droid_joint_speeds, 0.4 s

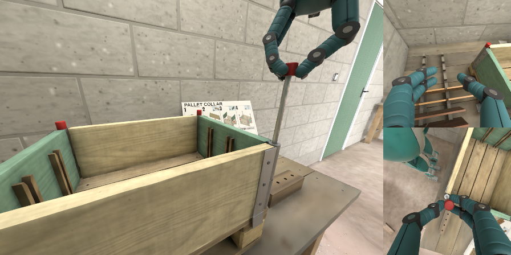R joints 57 107 -26 127 -50 86 -152, 289 -291 1110, -3 28 -96, 96 28 5, 6, tips 0 -11 145, 12 12 147, -12 12 146. L joints 101 103 -91 134 -115 43 -36, 477 287 1081, 71 -19 -68, -27 -96 -1, 38, tips 0 28 145, 12 -27 146, -12 -27 146. Torso joints 481. Base. Head -31 17. Camera 188 -49 1081, 81 -50 -30, -52 -85 0

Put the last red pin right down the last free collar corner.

[-0.22, 0.04, -0.13, 0.15, -0.18, -0.32, -0.08, 1.00, 0.000, 0.000, 0.000, 0.000, 0.000, 0.000, 0.000, 0.000, 0.000, 0.00, 0.00, 0.00, 0.00, 0.00, 0.00, 0.00, 0.70, 0.000, 0.000, 0.000, 0.000, 0.000, 0.000, 0.000, 0.000, 0.000, 0.000, 0.000, 0.000, 0.000, 0.00, 0.00]
